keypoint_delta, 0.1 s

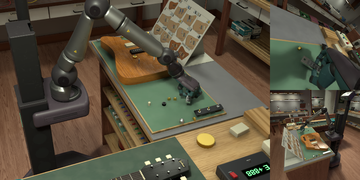R 268 946 1271, 3 100 -1, 96 -3 -27, 7, tips 18 32 106, 18 63 108, 6 44 64, -10 41 57, -21 40 51. Base. Camera 1831, 1 58 81, 100 -2 0

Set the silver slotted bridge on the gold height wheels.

R467476550506499496494499513t501508496i501491496m500501500r499501499l500500500 B500500500
